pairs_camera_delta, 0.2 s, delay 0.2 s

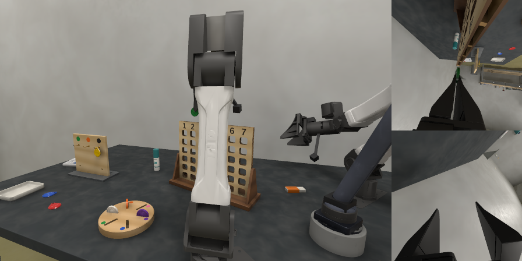R 404 45 865, -70 11 70, -68 -40 -61, 75. L 4 -75 672, -63 54 56, -60 13 -79, 4. Camera 317, 0 -99 -17

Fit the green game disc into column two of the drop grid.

R: position x=+0 y=+0 z=+0 | L: position x=-5 y=+14 z=-2 rotation rx=-0.9 ry=+0.4 rz=-1.8 grip=-4
